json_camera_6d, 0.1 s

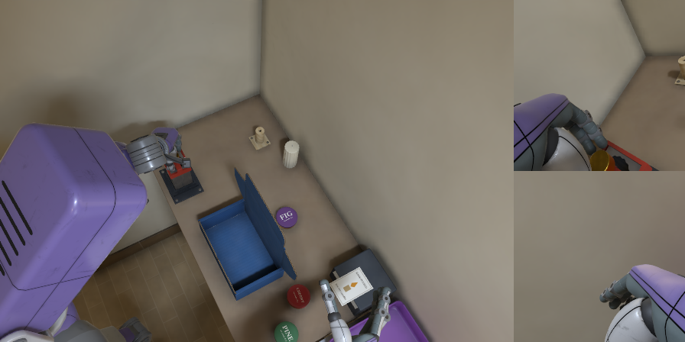R 170 208 787, 7 -92 38, 95 18 26, 96, tips 15 -12 123, 21 106 124, 4 106 125, -13 107 122. L -217 -36 1177, -1 47 88, -4 88 -47, 44, tips 14 -17 124, 24 -76 125, 6 -77 125, -10 -40 66. Base. Camera 1177, 1 -46 -89
{"right": {"position": [0.170, 0.208, 0.787], "rotation": [0.309, -0.343, -0.887, 0.948, 0.183, 0.260], "gripper": 0.096, "thumb": [0.015, -0.012, 0.123], "index": [0.021, 0.106, 0.124], "middle": [0.004, 0.106, 0.125], "ring": [-0.013, 0.107, 0.122]}, "left": {"position": [-0.217, -0.036, 1.177], "rotation": [0.999, 0.042, -0.008, -0.040, 0.882, -0.470], "gripper": 0.044, "thumb": [0.014, -0.017, 0.124], "index": [0.024, -0.076, 0.125], "middle": [0.006, -0.077, 0.125], "ring": [-0.010, -0.040, 0.066]}, "base": [0.000, 0.000, 0.000]}

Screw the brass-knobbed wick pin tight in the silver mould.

{"right": {"position": [0.171, 0.208, 0.787], "rotation": [0.309, -0.343, -0.887, 0.948, 0.183, 0.260], "gripper": 0.096, "thumb": [0.015, -0.012, 0.123], "index": [0.021, 0.106, 0.124], "middle": [0.004, 0.106, 0.125], "ring": [-0.013, 0.107, 0.122]}, "left": {"position": [-0.217, -0.035, 1.178], "rotation": [0.999, 0.046, -0.007, -0.044, 0.881, -0.470], "gripper": 0.037, "thumb": [0.015, -0.022, 0.124], "index": [0.024, -0.071, 0.125], "middle": [0.006, -0.072, 0.125], "ring": [-0.010, -0.041, 0.065]}, "base": [0.000, 0.000, 0.000]}
